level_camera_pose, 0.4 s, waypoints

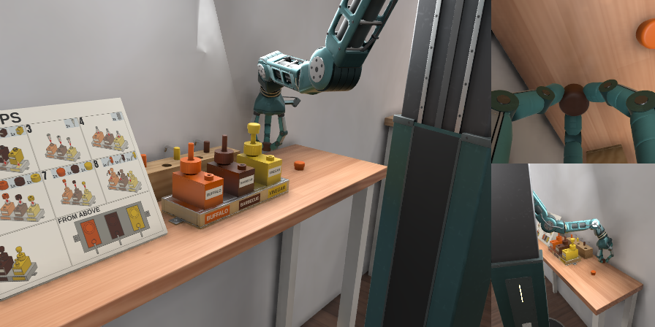R 77 338 1279, -1 100 2, -4 2 -100, 23, tips 0 -19 151, 18 10 151, -17 10 151. Base. Camera 397, 1 30 95, 100 -4 0
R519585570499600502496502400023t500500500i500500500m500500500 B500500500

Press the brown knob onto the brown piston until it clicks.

R509572552501600500495500400008t500522488i472484481m528484481
